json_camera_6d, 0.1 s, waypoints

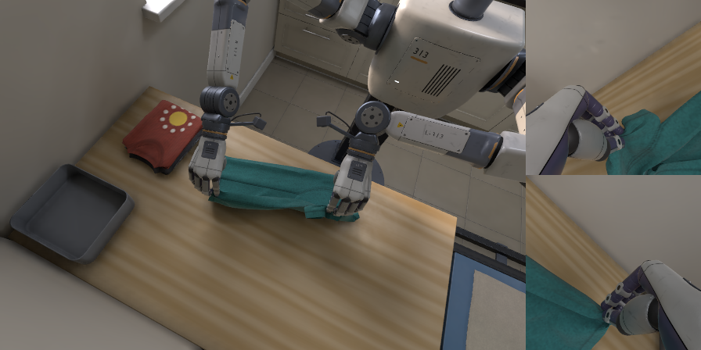R -124 39 706, -12 70 70, -15 69 -71, 0, tips 15 40 125, 23 50 126, 4 50 125, -13 47 122, -28 49 110. L 167 77 665, -15 67 73, 27 -68 68, 0, tips 14 -37 125, 19 -52 126, 3 -49 127, -13 -47 122, -28 -49 109. Base. Camera 1551, 7 -46 -89
{"right": {"position": [-0.124, 0.039, 0.706], "rotation": [0.982, 0.188, -0.023, -0.148, 0.687, -0.711], "gripper": 0.000, "thumb": [0.015, 0.040, 0.125], "index": [0.023, 0.050, 0.126], "middle": [0.004, 0.050, 0.125], "ring": [-0.013, 0.047, 0.122], "little": [-0.028, 0.049, 0.110]}, "left": {"position": [0.167, 0.077, 0.665], "rotation": [-0.951, -0.299, 0.082, 0.272, -0.678, 0.682], "gripper": 0.000, "thumb": [0.014, -0.037, 0.125], "index": [0.019, -0.052, 0.126], "middle": [0.003, -0.049, 0.127], "ring": [-0.013, -0.047, 0.122], "little": [-0.028, -0.049, 0.109]}, "base": [0.000, 0.000, 0.000]}

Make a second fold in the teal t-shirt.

{"right": {"position": [-0.125, 0.043, 0.712], "rotation": [0.982, 0.190, -0.019, -0.142, 0.661, -0.736], "gripper": 0.000, "thumb": [0.019, 0.072, 0.108], "index": [0.019, 0.032, 0.117], "middle": [0.005, 0.041, 0.121], "ring": [-0.013, 0.047, 0.122], "little": [-0.028, 0.050, 0.110]}, "left": {"position": [0.167, 0.081, 0.673], "rotation": [-0.951, -0.299, 0.082, 0.272, -0.679, 0.682], "gripper": 0.000, "thumb": [0.018, -0.062, 0.116], "index": [0.019, -0.039, 0.121], "middle": [0.005, -0.041, 0.122], "ring": [-0.013, -0.047, 0.122], "little": [-0.028, -0.050, 0.109]}, "base": [0.000, 0.000, 0.000]}
